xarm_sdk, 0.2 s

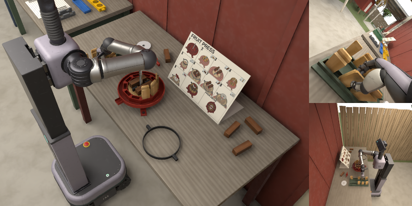R 296 140 102, 0 0 -100, 1 100 0, 25, tips 13 21 104, 20 59 105, 5 59 105, -8 34 55. Base. Camera -222 -1059 1245, 38 52 -77, 81 -59 0
arm.set_servo_cartesian([295.7, 139.9, 102.2, 179.9, 0.1, 179.3])
arm.set_gripper_position(263)
arm.move_thumb(12.9, 21.1, 104.2)
arm.move_index(19.9, 58.7, 105.5)
arm.move_middle(5.3, 58.7, 105.2)
arm.move_ring(-8.3, 33.9, 55.2)
base.move(0.0, 0.0, 0.0)

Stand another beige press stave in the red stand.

arm.set_servo_cartesian([295.5, 139.9, 101.7, 179.9, 0.1, 179.3])
arm.set_gripper_position(268)
arm.move_thumb(12.9, 21.7, 104.2)
arm.move_index(19.9, 56.6, 105.4)
arm.move_middle(5.3, 57.2, 105.2)
arm.move_ring(-8.2, 33.9, 55.3)
